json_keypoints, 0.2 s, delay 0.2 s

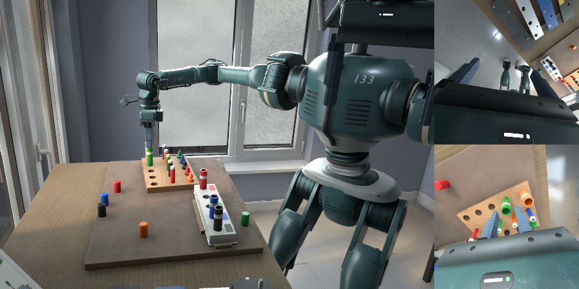R 331 -538 124, 0 -1 -100, -66 -75 0, 35. L 508 226 423, 0 0 -100, 0 -100 0, 110. Base. Camera 950 371 509, -68 -65 -34, -70 71 4
{"right": {"points": [330.5, -537.3, 244.2, 349.1, -517.6, 124.1, 313.0, -558.9, 124.3]}, "left": {"points": [507.8, 225.6, 543.4, 507.9, 160.5, 423.4, 507.8, 290.5, 423.4]}, "base": [0.0, 0.0, 0.000]}

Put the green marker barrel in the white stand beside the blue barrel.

{"right": {"points": [331.4, -537.1, 226.2, 350.1, -517.6, 106.1, 314.0, -558.8, 106.3]}}
